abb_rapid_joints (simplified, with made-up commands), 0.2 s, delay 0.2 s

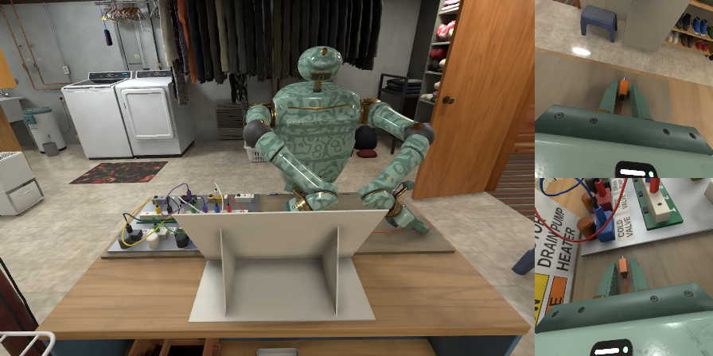R joints 108 9 -130 79 133 -132 28, 538 -242 27, -4 -82 -57, -100 5 0, 24. L joints 100 12 -117 73 120 -141 22, 580 244 27, 7 81 -58, 100 -9 0, 24. Torso joints 226. Base. Camera 1207 -285 537, -90 5 -43, 7 100 -3
T_ROB_R: MoveAbsJ [108.5,8.7,-130.3,78.6,133.4,-131.7,28.3], v10, fine, tool0;
T_ROB_R: g_MoveTo 24.0;
T_ROB_L: MoveAbsJ [100.2,12.4,-116.7,73.1,120.4,-141.3,21.9], v10, fine, tool0;
T_ROB_L: g_MoveTo 24.0;
Set_torso [226.5];
Set_base [0.0,0.0,0.0];

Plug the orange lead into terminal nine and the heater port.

T_ROB_R: MoveAbsJ [108.3,8.7,-130.3,78.3,133.3,-131.7,28.1], v10, fine, tool0;
T_ROB_R: g_MoveTo 21.0;
T_ROB_L: MoveAbsJ [100.0,12.7,-116.3,73.3,120.0,-140.9,21.6], v10, fine, tool0;
T_ROB_L: g_MoveTo 21.0;
Set_base [0.0,0.2,0.0];
